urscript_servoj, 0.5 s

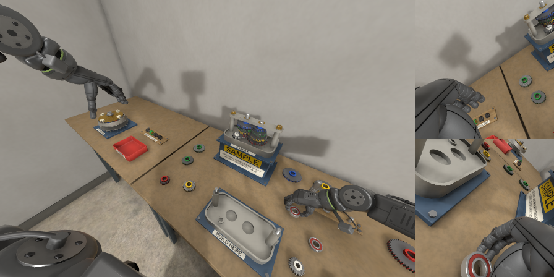R joints 88 54 -114 99 115 -36 -50, 488 -177 29, 0 0 -100, 25 97 0, 33, tips 13 15 105, 20 61 105, 5 61 106, -8 34 51, -18 33 46. L joints 41 124 -18 112 118 -67 10, 364 437 395, 0 0 -100, -100 0 0, 81, tips 13 10 103, 18 -89 104, 3 -90 105, -11 -90 102, -24 -88 86. Torso joints 768. Base. Camera 132 34 571, 73 31 -62, 39 -92 0
servoj([1.5390, 0.9469, -1.9823, 1.7264, 2.0050, -0.6300, -0.8684]) # right
rq_move(150) # right
set_thumb([0.013, 0.015, 0.105]) # right
set_index([0.020, 0.061, 0.105]) # right
set_middle([0.005, 0.061, 0.106]) # right
set_ring([-0.008, 0.034, 0.051]) # right
set_little([-0.018, 0.033, 0.046]) # right
servoj([0.7121, 2.1558, -0.3177, 1.9610, 2.0644, -1.1688, 0.1720]) # left
rq_move(0) # left
set_thumb([0.013, 0.010, 0.103]) # left
set_index([0.018, -0.089, 0.104]) # left
set_middle([0.003, -0.090, 0.105]) # left
set_ring([-0.011, -0.090, 0.102]) # left
set_little([-0.024, -0.088, 0.086]) # left
set_torso([0.768])
set_base([0.000, 0.000, 0.0000])

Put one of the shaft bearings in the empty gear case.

servoj([1.7394, 0.7590, -2.1333, 2.0212, 1.5810, -0.4742, -0.1465]) # right
rq_move(196) # right
set_thumb([0.014, 0.030, 0.102]) # right
set_index([0.019, 0.054, 0.103]) # right
set_middle([0.005, 0.053, 0.103]) # right
set_ring([-0.008, 0.035, 0.048]) # right
set_little([-0.018, 0.034, 0.043]) # right
servoj([0.7167, 2.1547, -0.3267, 1.9670, 2.0600, -1.1632, 0.1736]) # left
set_torso([0.771])
set_base([0.000, 0.000, -0.0001])
